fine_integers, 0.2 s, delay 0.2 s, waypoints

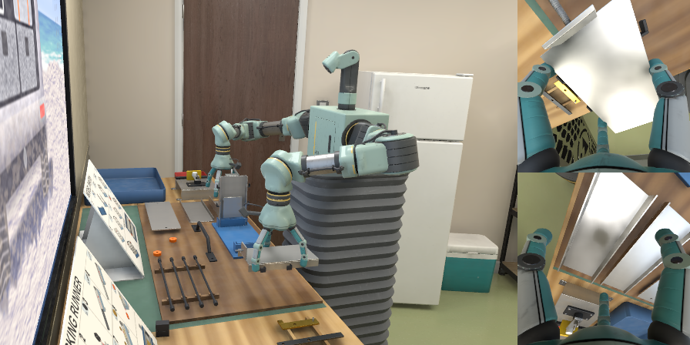R 394 -317 103, 0 0 -100, 100 1 0, 142, tips 0 -85 145, 73 42 145, -73 43 145. L 432 420 125, 0 0 -100, -2 -100 0, 134, tips 0 76 149, 64 -40 146, -62 -39 146. Base. Camera 831 1426 611, -31 -92 -23, -95 31 4
39422,-31658,10288,22139,22277,-37,14210,0,-8497,14483,7339,4247,14511,-7296,4271,14523,43158,42015,12521,-31405,340,46,13395,0,7582,14926,6432,-4047,14565,-6187,-3895,14624,0,0,0

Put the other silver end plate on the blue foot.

39386,-31739,10271,22138,22278,-27,14210,0,-8505,14479,7388,4288,14488,-7298,4281,14517,42920,41060,13170,-31760,1593,110,11973,0,5018,15385,5919,-2917,14812,-5054,-2026,14888,4,44,2
